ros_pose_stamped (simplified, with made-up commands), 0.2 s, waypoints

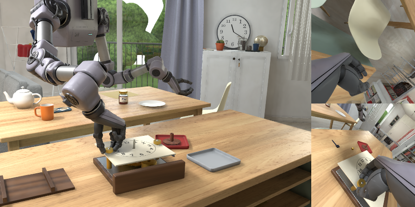R 485 -560 944, 0 0 -100, 43 90 0, 23, tips 15 27 124, 22 66 125, 5 65 126, -11 40 66, -27 38 59. L 558 308 999, 84 55 4, -3 -2 100, 17, tips 15 -31 124, 22 -62 125, 5 -63 125, -12 -63 121, -32 -64 109. Base. Camera 891 -1374 1301, -29 93 -23, 95 31 2
right_pose: {position: {x: 0.4854, y: -0.5596, z: 0.9435}, orientation: {x: 0.222, y: 0.975, z: 0.001, w: 0.001}}
right_gripper: {position: 0.0232}
right_thumb: {thumb_x: 0.0150, thumb_y: 0.0272, thumb_z: 0.1242}
right_index: {index_x: 0.0222, index_y: 0.0660, index_z: 0.1252}
right_middle: {middle_x: 0.0050, middle_y: 0.0648, middle_z: 0.1257}
right_ring: {ring_x: -0.0113, ring_y: 0.0400, ring_z: 0.0659}
right_little: {little_x: -0.0271, little_y: 0.0377, little_z: 0.0593}
left_pose: {position: {x: 0.5577, y: 0.3081, z: 0.9985}, orientation: {x: 0.330, y: 0.611, z: 0.633, w: 0.343}}
left_gripper: {position: 0.0166}
left_thumb: {thumb_x: 0.0151, thumb_y: -0.0309, thumb_z: 0.1242}
left_index: {index_x: 0.0218, index_y: -0.0624, index_z: 0.1252}
left_middle: {middle_x: 0.0050, middle_y: -0.0627, middle_z: 0.1254}
left_ring: {ring_x: -0.0122, ring_y: -0.0630, ring_z: 0.1215}
left_little: {little_x: -0.0316, little_y: -0.0637, little_z: 0.1094}
base: {forward: 0.0000, left: 0.0000, turn_left: 0.000}

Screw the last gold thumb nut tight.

right_pose: {position: {x: 0.4858, y: -0.5599, z: 0.9436}, orientation: {x: 0.269, y: 0.963, z: 0.000, w: 0.001}}
right_gripper: {position: 0.0056}
right_thumb: {thumb_x: 0.0150, thumb_y: 0.0311, thumb_z: 0.1242}
right_index: {index_x: 0.0222, index_y: 0.0617, index_z: 0.1252}
right_middle: {middle_x: 0.0050, middle_y: 0.0607, middle_z: 0.1256}
right_ring: {ring_x: -0.0116, ring_y: 0.0406, ring_z: 0.0654}
right_little: {little_x: -0.0271, little_y: 0.0377, little_z: 0.0594}
left_pose: {position: {x: 0.5576, y: 0.3080, z: 0.9985}, orientation: {x: 0.330, y: 0.611, z: 0.633, w: 0.343}}
left_gripper: {position: 0.0165}
left_thumb: {thumb_x: 0.0151, thumb_y: -0.0306, thumb_z: 0.1243}
left_index: {index_x: 0.0214, index_y: -0.0624, index_z: 0.1252}
left_middle: {middle_x: 0.0050, middle_y: -0.0635, middle_z: 0.1251}
left_ring: {ring_x: -0.0119, ring_y: -0.0629, ring_z: 0.1215}
left_little: {little_x: -0.0319, little_y: -0.0631, little_z: 0.1089}
